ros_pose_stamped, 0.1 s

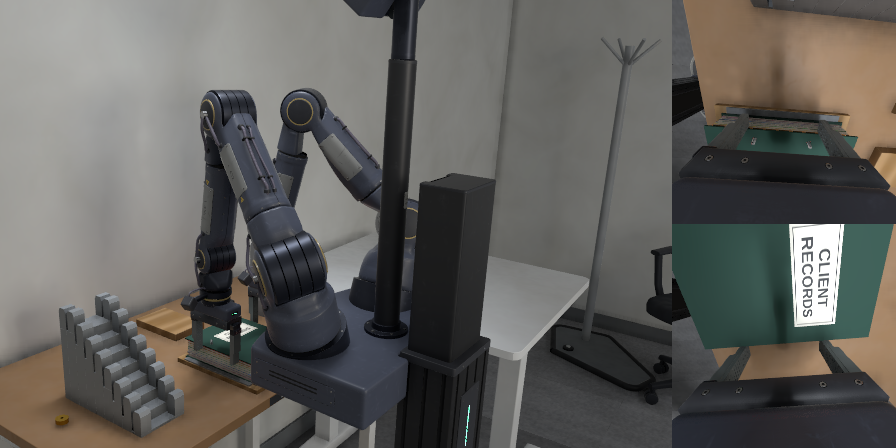R 335 -67 63, -1 0 -100, 100 2 -1, 100. L 333 123 64, 0 1 -100, 100 2 0, 100. Base. Camera -647 1079 746, 55 -79 -27, -81 -58 4
right_pose: {position: {x: 0.3345, y: -0.0668, z: 0.0630}, orientation: {x: -0.700, y: -0.714, z: 0.004, w: 0.001}}
right_gripper: {position: 0.0998}
left_pose: {position: {x: 0.3327, y: 0.1231, z: 0.0643}, orientation: {x: -0.700, y: -0.714, z: -0.003, w: 0.002}}
left_gripper: {position: 0.0999}
base: {forward: 0.0000, left: 0.0000, turn_left: 0.000}

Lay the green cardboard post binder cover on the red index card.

right_pose: {position: {x: 0.3354, y: -0.0636, z: 0.0616}, orientation: {x: -0.700, y: -0.715, z: 0.001, w: 0.002}}
right_gripper: {position: 0.0997}
left_pose: {position: {x: 0.3330, y: 0.1213, z: 0.0620}, orientation: {x: -0.702, y: -0.712, z: -0.002, w: -0.001}}
left_gripper: {position: 0.0998}
base: {forward: 0.0002, left: 0.0001, turn_left: -0.001}
